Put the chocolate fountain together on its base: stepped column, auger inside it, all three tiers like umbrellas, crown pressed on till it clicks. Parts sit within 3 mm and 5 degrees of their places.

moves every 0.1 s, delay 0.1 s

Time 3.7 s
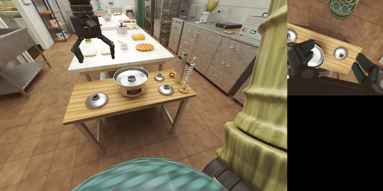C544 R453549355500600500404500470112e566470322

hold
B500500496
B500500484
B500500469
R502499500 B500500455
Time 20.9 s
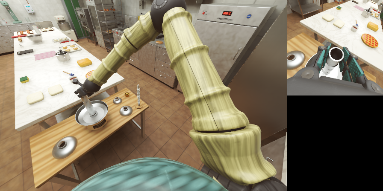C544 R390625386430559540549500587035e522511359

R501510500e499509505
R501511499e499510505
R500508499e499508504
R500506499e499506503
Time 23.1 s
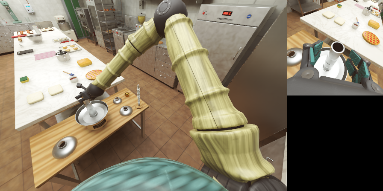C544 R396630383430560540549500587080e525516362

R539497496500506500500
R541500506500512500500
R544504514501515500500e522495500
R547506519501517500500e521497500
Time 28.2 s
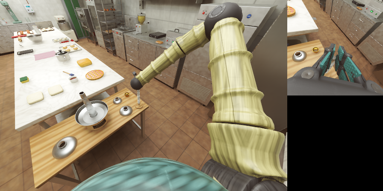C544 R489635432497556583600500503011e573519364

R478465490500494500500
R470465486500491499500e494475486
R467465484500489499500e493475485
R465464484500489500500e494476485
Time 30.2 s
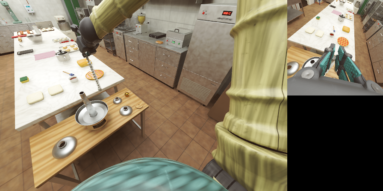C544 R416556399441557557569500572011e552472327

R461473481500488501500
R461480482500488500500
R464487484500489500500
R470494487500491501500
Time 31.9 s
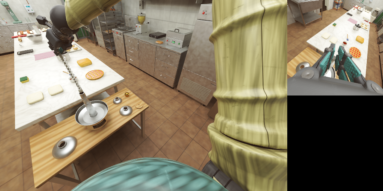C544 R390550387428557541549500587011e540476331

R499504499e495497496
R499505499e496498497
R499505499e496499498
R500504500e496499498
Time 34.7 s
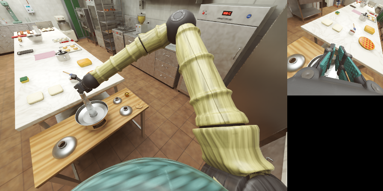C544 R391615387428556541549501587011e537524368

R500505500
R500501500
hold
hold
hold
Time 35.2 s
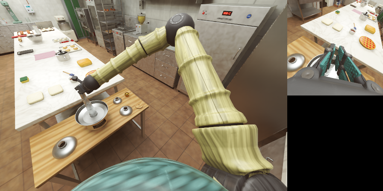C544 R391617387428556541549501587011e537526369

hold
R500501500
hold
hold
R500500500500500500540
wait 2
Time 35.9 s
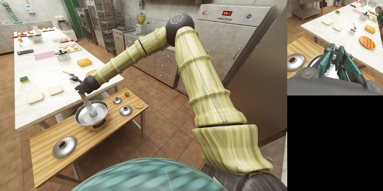C544 R391618387428556540549501587018e537527369

hold
hold
hold
hold
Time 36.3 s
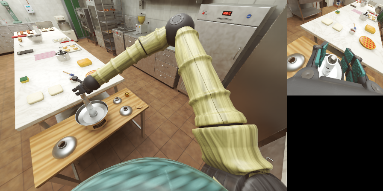C544 R391618387428556540549501587052e537527369

hold
R509498494
R519496488
R525496484
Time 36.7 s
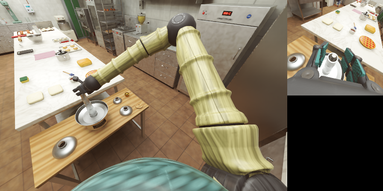C544 R394617385428556540549501587052e539526369

R523499480500500500540
R512505478500499500540
R499512476501499501540
R488520472501499502524
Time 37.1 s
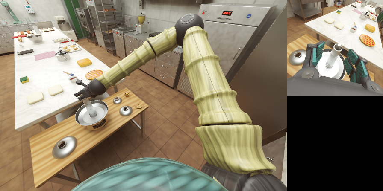C544 R401618376427555540549501587082e546527370

R480527468501498502500e475531509
R477533466501498503500e469537509
R477536465502498503500
R478539466502498503500
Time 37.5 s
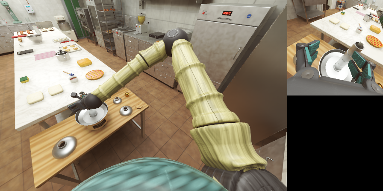C544 R392630362424552539547501588094e537540374

R478541467501498503500
R479541470501498502500
R480543470501498502500
R481543471501498502500e472546497
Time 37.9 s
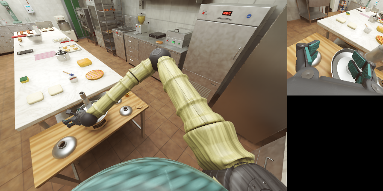C544 R383648348422549538544501590094e523560376

R482543471501498502500e471546494
R482543472502498503500
R482545471502498503500e473548489
R482545471501498503500e472545486
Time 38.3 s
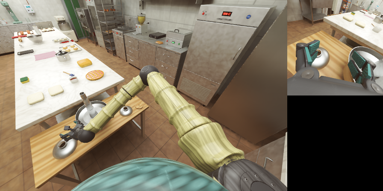C544 R374669336419545537541500591094e510582374

R482543472501498502500e475543485
R484538474501498502500
R486534477501499502500
R491525484
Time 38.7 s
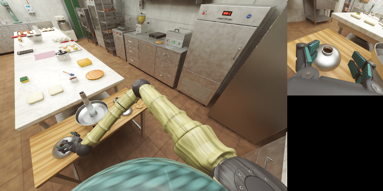C544 R366686324416542535539500592094e499600368

R494517490500499501500
R497508495
hold
hold
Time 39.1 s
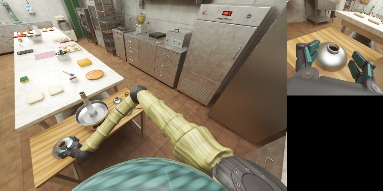C544 R364692320416541535538500592094e495609364

hold
R492503503
R485507505
R478510507
R475511509
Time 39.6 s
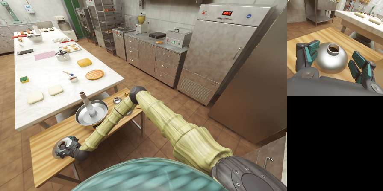C544 R360693322415541535538500592094e493610363

R477510508e485504490
R481509507
R484507506
R487506506
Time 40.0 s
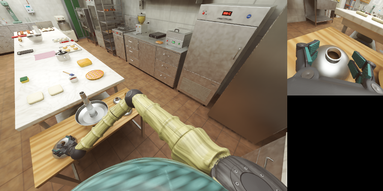C544 R350698325415541535538500592094e487613358

R490504504
R494503501
hold
R500500500
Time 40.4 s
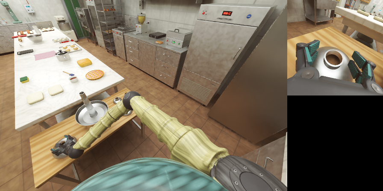C544 R346700327416541535538500592094e485614356

R500499501500500500460
R500500500500500500460
R500500500500500500460
R500500500500500500460
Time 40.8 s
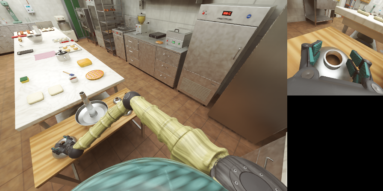C544 R346700327416541535538500592072e485614356

R500499500500500500460
R500500499500500500490
R500500499500500500490
R500500500500500500490
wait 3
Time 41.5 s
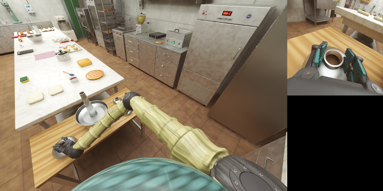C544 R346700327415541535538500592055e485614356

hold
R500488500
R501475501
R503463504
R506454508501501500500e507463514
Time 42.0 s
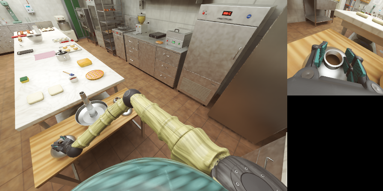C544 R346693328416541535538500592055e486611358

R510450514e511458516
R512449518500501500500e516456517
R514449520500502500500e519458516
R514449520e519457514
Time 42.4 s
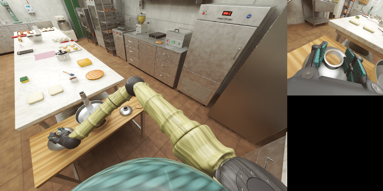C544 R351672334416541536540500592055e490593364

R514448520500502500500e521455513
R514448520e521458510
R514448520500502501500e521458508
R514450519e522457506
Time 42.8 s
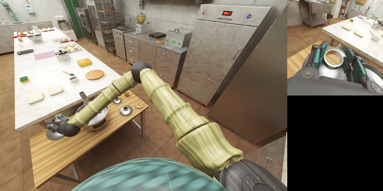C544 R357649342417541538542500591055e499574370

R514449520500501500500e522458504
R514449520500502500500e524458503
R514448520e525457501
R514449520500501500500
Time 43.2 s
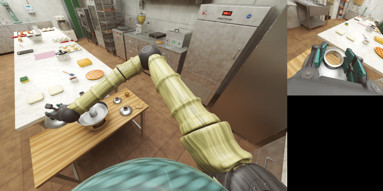C544 R364627351418541540544500590055e510556372

R515450521500502500500
R517452523
R520459527500502500500
R524467532
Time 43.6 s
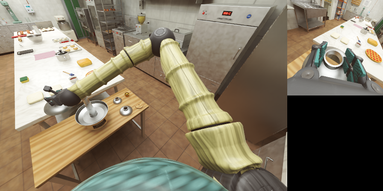C544 R371606361419541542546500589055e522538371

R527479536500502500500e536482500
R529490539e535491502
R528499537500501500500
R525506534500501500500
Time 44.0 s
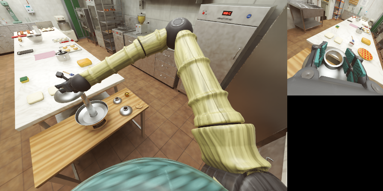C544 R383599376420541544548500588055e537530371

R518513525
R512519516501501500500
R506527508
R502532502500501500500
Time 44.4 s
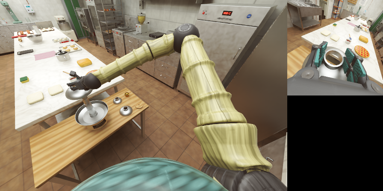C544 R390606386420541545549500587055e547535373

R501526501
R500517499
R500507498
hold
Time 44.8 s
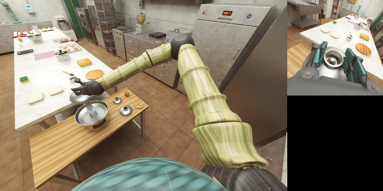C544 R391616386421541545549500587055e546545376

R500500500
R500500500
hold
hold
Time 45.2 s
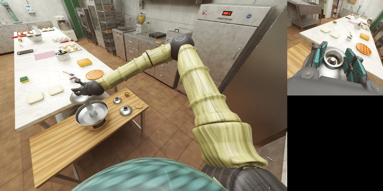C544 R391616386421541545549500587055e546546377

hold
R499506499
R499515500
R500525500
R500533500e496526505
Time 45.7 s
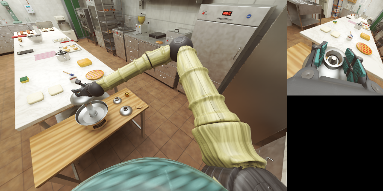C544 R390619386421541545549500587055e546549377

R500537499
R500536499
R501530499
R501521500
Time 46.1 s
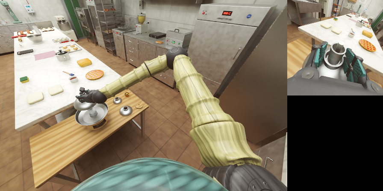C544 R390634386421541545550500587055e544561379

R501514500
R500510499
R500507499
R500506499
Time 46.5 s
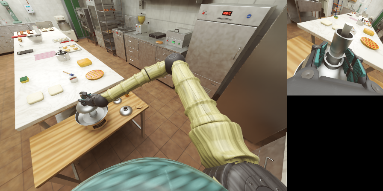C544 R391642386421541545550500587055e544568380

R500505499
R500504499
R500502500
hold
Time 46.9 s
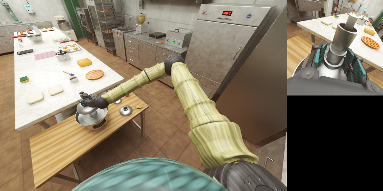C544 R391645386421541545550500587055e544570380

hold
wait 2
R500506500
R500514499
R500521499
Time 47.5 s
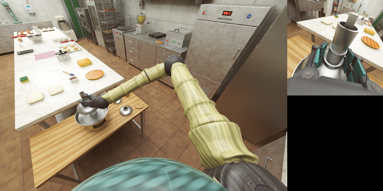C544 R391646386421541545550500587055e544571380

R500523500
R500519499
R501514499
R501509500
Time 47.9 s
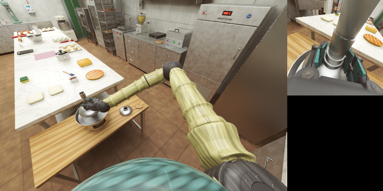C544 R390655386421541545550500587055e543580380

R500507500500500500538
R500504499
R500501499
hold
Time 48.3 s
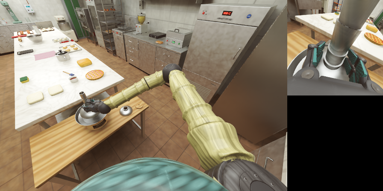C544 R391658386421541545550500587079e543583380

hold
hold
R509498495
R520496489
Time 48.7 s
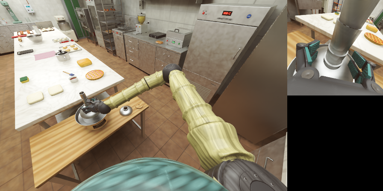C544 R391658386421541545550500587094e543583380

R530495487e524494501
R536496487500500500494
R539501495500501500500
R541507504500502500500
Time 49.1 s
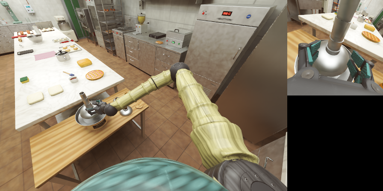C544 R405657381421541546550500587088e554581381

R545511512500503500500
R547514516500503500500
R548517517500504500500
R547519516500504500500
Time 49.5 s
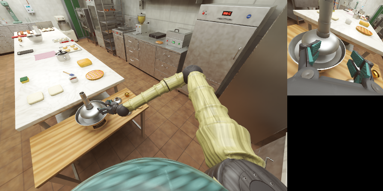C544 R425662386423541549554500584088e573584379

R545522516500504500500
R544524517500504500500e536513489
R544528516500504500500e535514488
R542529515500504500500e535518486
